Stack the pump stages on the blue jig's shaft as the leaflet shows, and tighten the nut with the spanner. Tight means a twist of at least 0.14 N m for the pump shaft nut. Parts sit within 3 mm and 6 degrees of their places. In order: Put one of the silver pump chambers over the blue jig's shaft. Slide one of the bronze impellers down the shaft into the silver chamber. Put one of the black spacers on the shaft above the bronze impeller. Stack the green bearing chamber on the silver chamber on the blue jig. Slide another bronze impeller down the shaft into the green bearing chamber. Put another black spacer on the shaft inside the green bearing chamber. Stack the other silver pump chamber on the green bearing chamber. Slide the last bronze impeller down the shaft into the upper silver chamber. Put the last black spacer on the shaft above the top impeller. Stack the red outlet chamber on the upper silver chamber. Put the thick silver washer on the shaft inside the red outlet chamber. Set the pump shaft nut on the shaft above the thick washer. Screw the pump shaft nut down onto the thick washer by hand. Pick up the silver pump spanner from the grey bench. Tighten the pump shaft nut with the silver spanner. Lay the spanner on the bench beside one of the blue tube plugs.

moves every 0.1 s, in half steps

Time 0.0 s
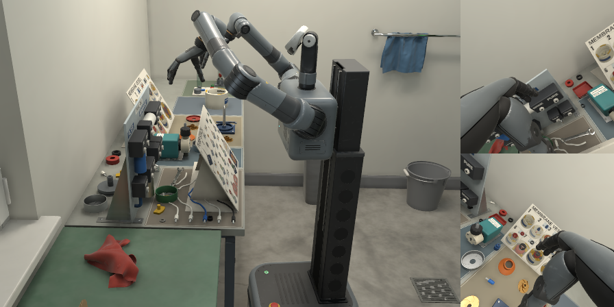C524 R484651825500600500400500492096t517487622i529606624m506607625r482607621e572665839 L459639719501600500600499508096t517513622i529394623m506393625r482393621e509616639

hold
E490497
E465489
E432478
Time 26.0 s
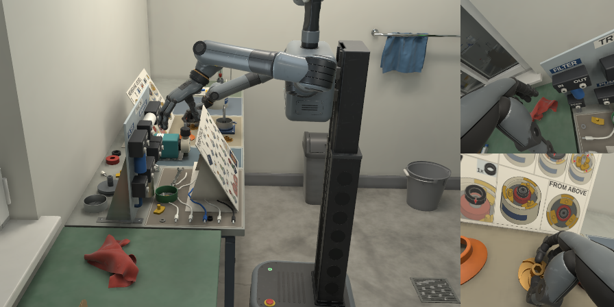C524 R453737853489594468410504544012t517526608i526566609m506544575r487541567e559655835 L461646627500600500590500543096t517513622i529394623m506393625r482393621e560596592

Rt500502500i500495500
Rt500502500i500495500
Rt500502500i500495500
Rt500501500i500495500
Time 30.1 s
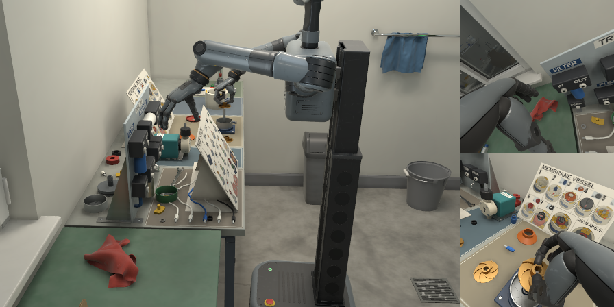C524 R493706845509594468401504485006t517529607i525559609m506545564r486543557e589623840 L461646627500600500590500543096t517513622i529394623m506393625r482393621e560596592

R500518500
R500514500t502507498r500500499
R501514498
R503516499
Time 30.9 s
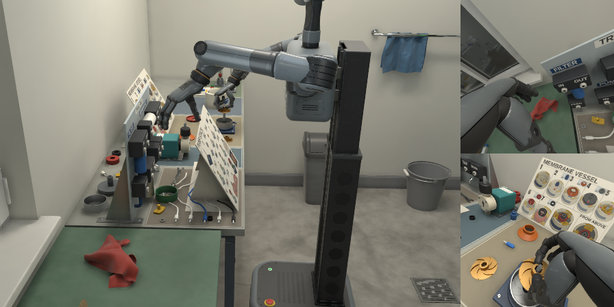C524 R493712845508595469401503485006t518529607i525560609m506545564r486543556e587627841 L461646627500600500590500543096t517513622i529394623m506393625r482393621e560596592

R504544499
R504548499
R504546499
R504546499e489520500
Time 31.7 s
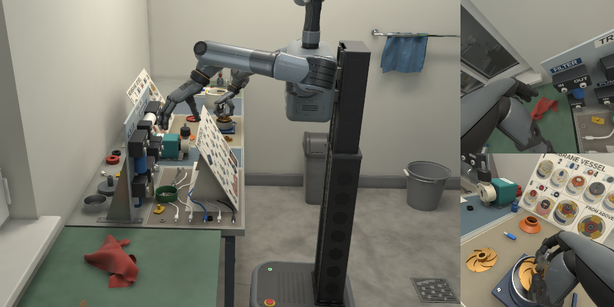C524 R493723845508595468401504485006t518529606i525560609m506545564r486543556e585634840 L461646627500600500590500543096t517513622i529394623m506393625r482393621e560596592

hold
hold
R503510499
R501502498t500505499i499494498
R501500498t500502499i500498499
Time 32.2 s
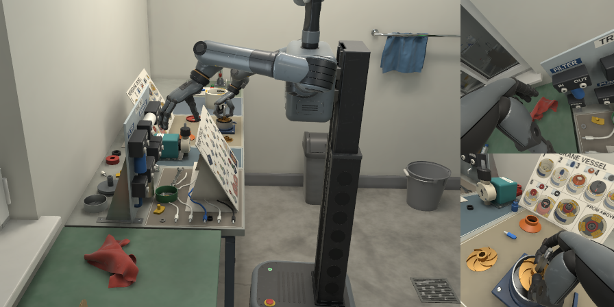C524 R493723845509594468401504485006t517529607i525560609m506545564r486543556e585634840 L461646627500600500590500543096t517513622i529394623m506393625r482393621e560596592

Rt500499500i500501500
Rt500498500i500502500
Rt500497500i500502500
Rt500497500i500503500
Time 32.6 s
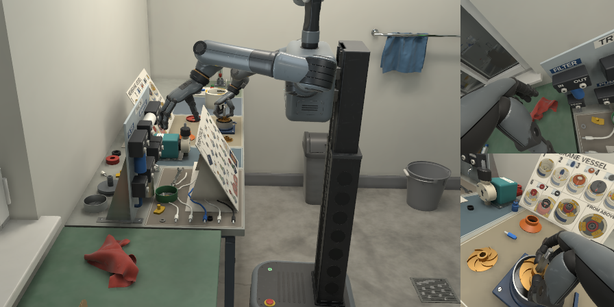C524 R493723845509594468401504484009t517528607i525561609m506545564r486543556e585634840 L461646627500600500590500543096t517513622i529394623m506393625r482393621e560596592

Rt501496500i501504500
hold
Rt500499500i500503500
Rt500502500
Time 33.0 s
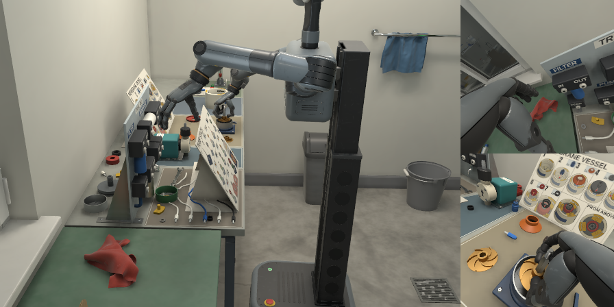C524 R493723845509594468401504484014t518524607i526565609m506545564r486543556e585634840 L461646627500600500590500543096t517513622i529394623m506393625r482393621e560596592

Rt500502500
R500494500i500501500
R500486500
R499476502i500502500m500499504r500499504
R500472500t500499500m500500506r500499505
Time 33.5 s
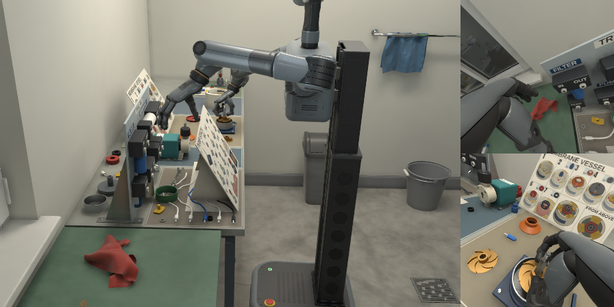C524 R493721845509594468401504485013t518526607i526566609m506545564r486543556e586632841 L461646627500600500590500543096t517513622i529394623m506393625r482393621e560596592

R500474500t500499501i500501500m500500506r500500506
R500482500m500500506r500499506
Rm500500505r500499505
Rr500499504
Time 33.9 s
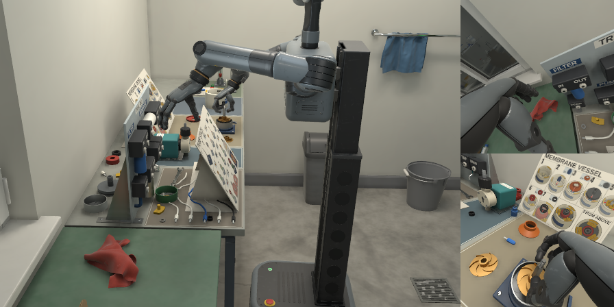C524 R493716845509594468401505485014t517525607i526568609m506544572r487541564e586629841 L461646627500600500590500543096t517513622i529394623m506393625r482393621e560596592

R500500500m500500502r500499502
hold
Ri500500501
Rt499498504i500504506
Rt499488512i501515514
Rt499476516i502529515
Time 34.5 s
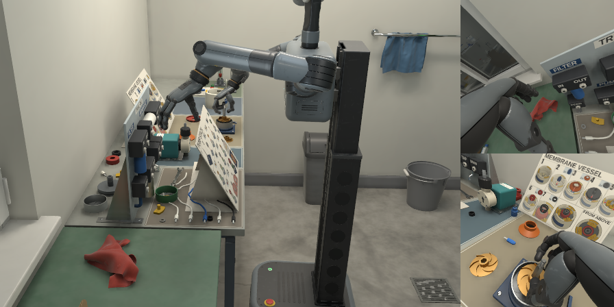C524 R493716845509594468401505484017t517524610i526570613m506544574r487540566e586629841 L461646627500600500590500543096t517513622i529394623m506393625r482393621e560596592

Rt501471511i503529509
Rt501474503i502522501
Rt501484498
Rt500492498
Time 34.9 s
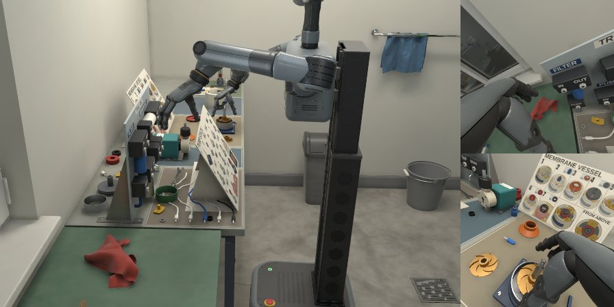C524 R493716845509594468401505484067t517490623i529604624m506544574r487540566e586629841 L461646627500600500590500543096t517513622i529394623m506393625r482393621e560596592

hold
hold
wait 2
Rt500503501i500499500
R502500505501500498500t500512502i500494501
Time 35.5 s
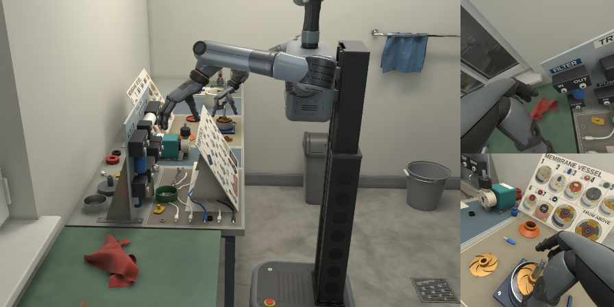C524 R493716845510594468401505484068t517489622i529602625m506544574r487540566e586629841 L461646627500600500590500543096t517513622i529394623m506393625r482393621e560596592

R504500508501500496500t500517502i499489501
Rt500515501i499491500
R501500503t500510500
Rt500510500i500494499
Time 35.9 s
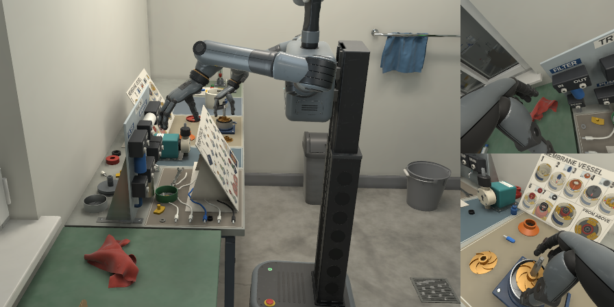C524 R493716846511594469401506485044t517506624i528590626m506544574r487540566e586629841 L461646627500600500590500543096t517513622i529394623m506393625r482393621e560596592

Rt499513499i499492499
Ri499491499
Rt500509500i499490500
Rt500507500i499488500
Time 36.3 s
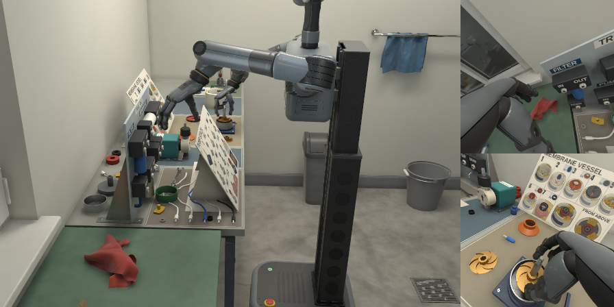C524 R493716846511594469401506485028t516518623i527581625m506544574r487540566e586629841 L461646627500600500590500543096t517513622i529394623m506393625r482393621e560596592

Rt501496500i500498500
Rt501507498i499490498m500500499r500500499
Rt500499500i500497500m500500501r500500501
Rt500503500i500496500
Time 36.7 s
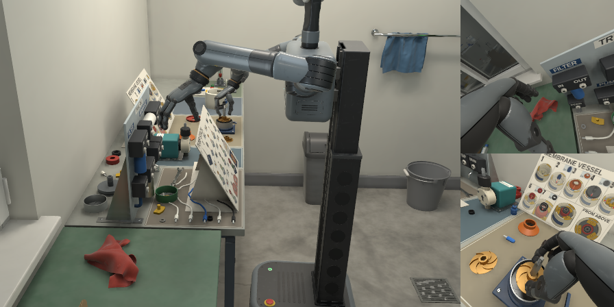C524 R493716846511594469401506485019t517522623i526571624m506544574r487540566e586629841 L461646627500600500590500543096t517513622i529394623m506393625r482393621e560596592

Rt500503500i500498500m500500501r500500501
Rt501518496i499483495m500500497r500500498
Rt500499500i500500501m500500499r500500499
Rt500508498i499491498m500500499r500500498
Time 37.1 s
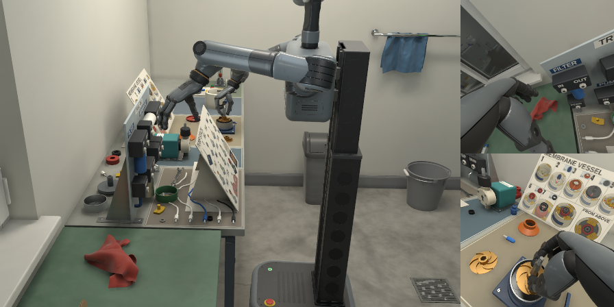C524 R493716846511594469401506485009t517529622i525564624m506544573r487540566e586629841 L461646627500600500590500543096t517513622i529394623m506393625r482393621e560596592

Rt499492502i501508502m500500502r500500501
hold
Rm500500501
Ri500503501
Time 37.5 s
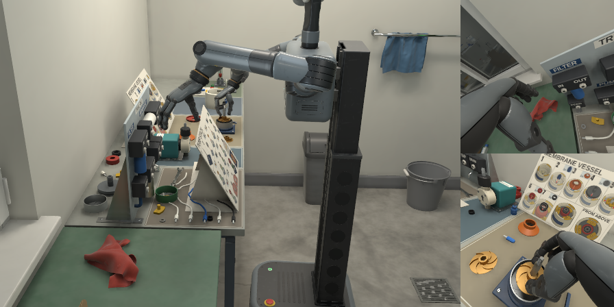C524 R493716846511594469401506485017t517523623i526569625m506544575r487540567e586629841 L461646627500600500590500543096t517513622i529394623m506393625r482393621e560596592

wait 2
R500502500501500498500
R500508500
R500512500501500498500
R501514498
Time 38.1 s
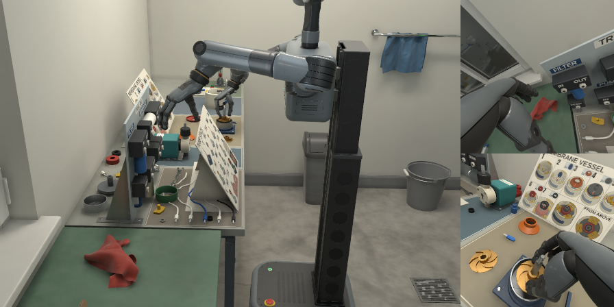C524 R493718846512594469401508485017t517523623i526569625m506544575r487540567e585630841 L461646627500600500590500543096t517513622i529394623m506393625r482393621e560596592

R500512500
R500514500
R502518501i500501500
R504522501
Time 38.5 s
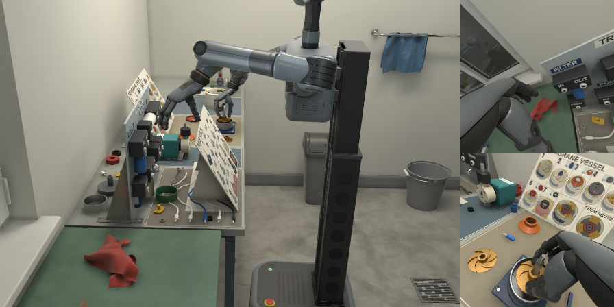C524 R493719846512594469401507485017t517522623i525568625m506544575r487540567e585632841 L461646627500600500590500543096t517513622i529394623m506393625r482393621e560596592

R504528501
R504530501i500503501
R506528500
R506528500t499502500i500504501
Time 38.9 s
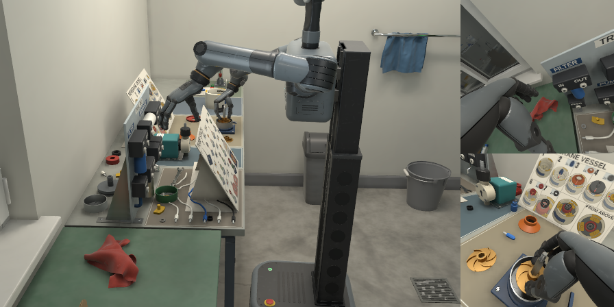C524 R493721846511594469401507485018t517522624i525567624m506544575r487540567e584633841 L461646627500600500590500543096t517513622i529394623m506393625r482393621e560596592

R506528500t499503500i500505501
R506528500
R504528499
R504528499i500505501
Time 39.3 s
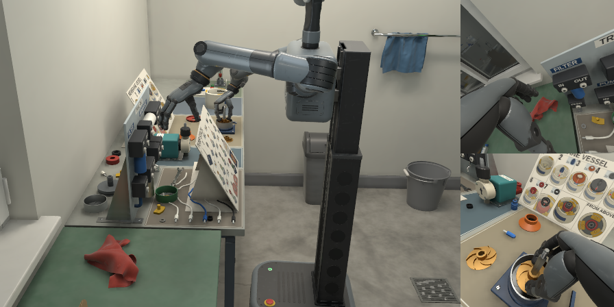C524 R493722846511594469401507485017t517522624i525568624m506544575r487540567e584635841 L461646627500600500590500543096t517513622i529394623m506393625r482393621e560596592

R504528499
R504528499
R504528499i501506502
R504528499t500503500
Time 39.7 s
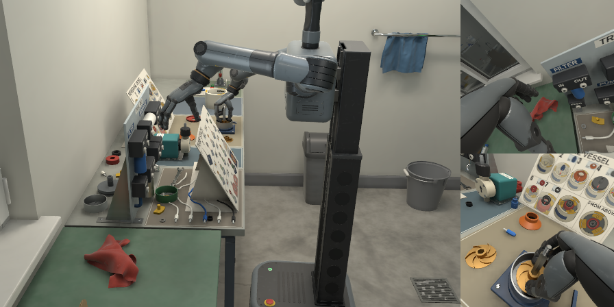C524 R493724846511595469401507485017t517523624i525568624m506544575r487540567e584636840 L461646627500600500590500543096t517513622i529394623m506393625r482393621e560596592

R504528499
R504528499
R504528499t499502500
R503528499i500506501
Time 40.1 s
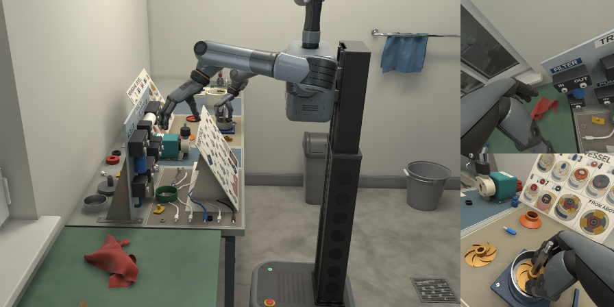C524 R493726846511594469401507485016t517523624i525568625m506544575r487540567e584638840 L461646626500600500590500543096t517513622i529394623m506393625r482393621e560596592

R504530499
R504534499i501508501
hold
R506536500
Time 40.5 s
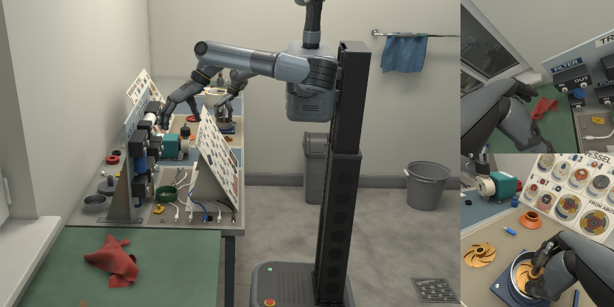C524 R493726846511595470401507484017t517522624i525567624m506544575r487540567e583638840 L461646626500600500590500543096t517513622i529394623m506393625r482393621e560596592

Rt499504499i501510501
Ri501510502
Ri501511502
Rt499505499
Ri501511502
R497504503t499502499i501515502
R501498503i501516502
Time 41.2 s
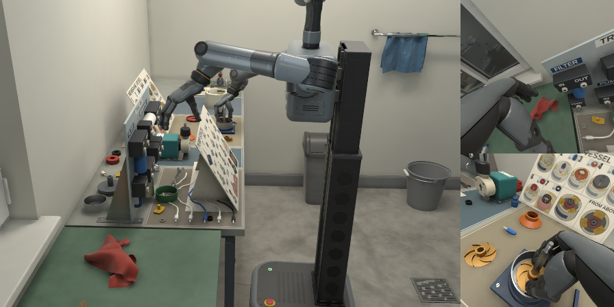C524 R493726846511595469401507485017t517523623i525568624m506544575r487540567e584638840 L461646626500600500590500543096t517513622i529394623m506393625r482393621e560596592

R502494501t500498500
R503486497t501497501
R499468497t501497501i501505500
R498446499i500502500
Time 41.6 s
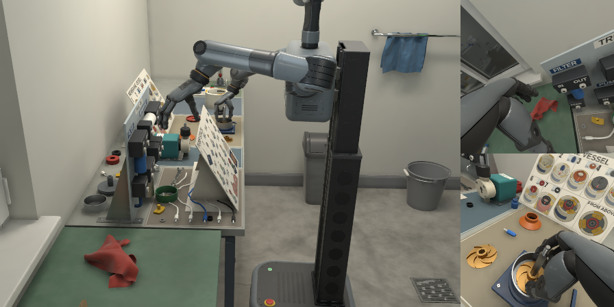C524 R493722846512594469401507485025t517521623i527582626m506544575r487540567e585634840 L461646627500600500590500543096t517513622i529394623m506393625r482393621e560596592

R497432501i500495499
R499424502i499491499e508440503
R499422502i499492499
R500426500
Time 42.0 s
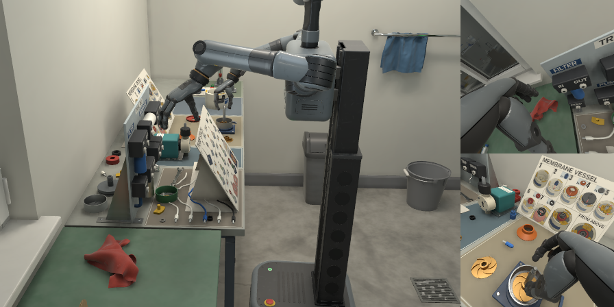C524 R493706847512594469401507485022t517521624i526574625m506544575r487540567e587622841 L461646627500600500590500543096t517513622i529394623m506393625r482393621e560596592

R500440500i500498500 L500502500
R500458500
R497478501 L500500500
hold
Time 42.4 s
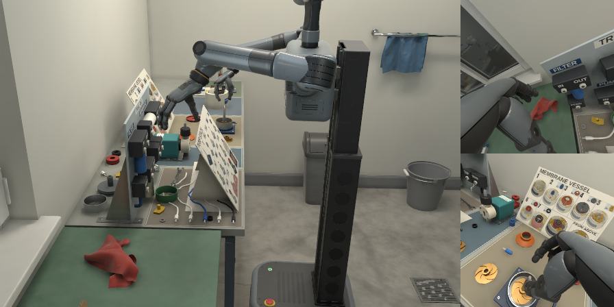C524 R493696847512594469402508485021t517521624i526573625m506544575r487540567e590619840 L461646627500600500590500543096t517513622i529394623m506393625r482393621e560596592

R500500500
hold
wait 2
R500500500
Rt500496501i501505501
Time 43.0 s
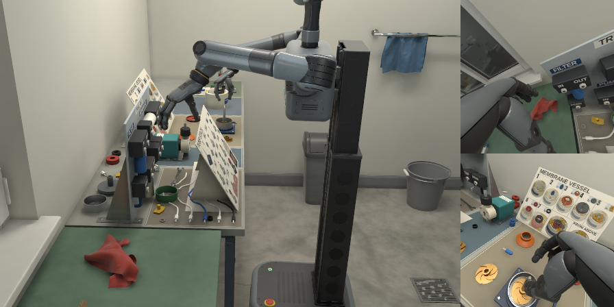C524 R493696847512594469402508484021t517521624i526573625m506544575r487540567e590619840 L461646627500600500590500543096t517513622i529394623m506393625r482393621e560596592

Rt499486502i501515502
Rt500475500i503526500
Rt500472497i502527497
Rt501479497
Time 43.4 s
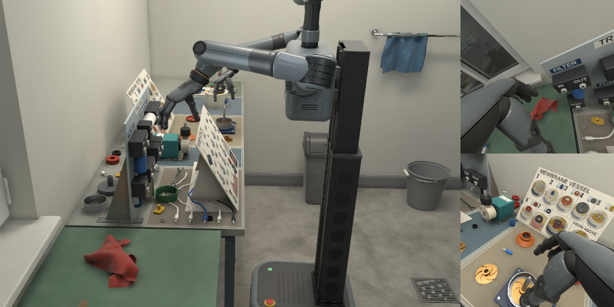C524 R493696847512594469402508484055t517499624i528597626m506544575r487540567e590619840 L461646627500600500590500543096t517513622i529394623m506393625r482393621e560596592

hold
hold
hold
E501500
E510501
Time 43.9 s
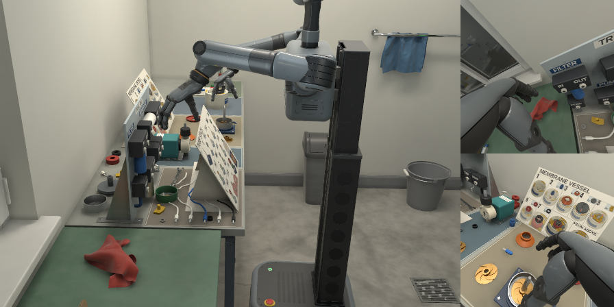C524 R493696847512594469402508484070t517487622i529605624m506544575r487540567e590619840 L461646627500600500590500543096t517513622i529394623m506393625r482393621e560596592

E528502
E551503
E576505
E600506
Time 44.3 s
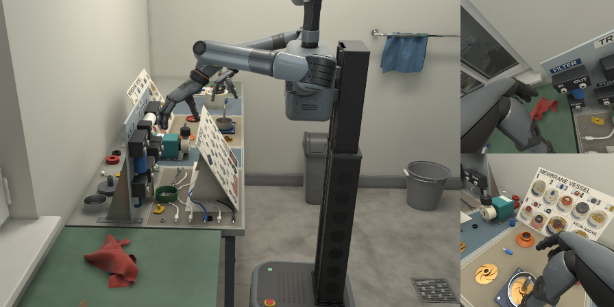C524 R493696847512594469402508484071t517487622i529605624m506544575r487540567e590619840 L461646627500600500590500543096t517513622i529394623m506393625r482393621e560596592

E622508
E642509
E657510
E668510
